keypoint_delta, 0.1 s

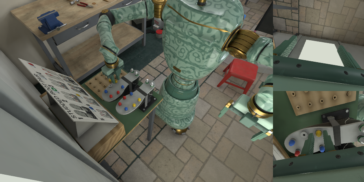R -134 674 556, 0 100 0, 69 0 72, 25. L 343 524 216, 0 100 0, 69 0 -73, 110. Base. Camera 830, -2 82 58, 100 2 0

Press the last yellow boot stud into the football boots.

R492479513500499499500499499 L500500500501500500501500500
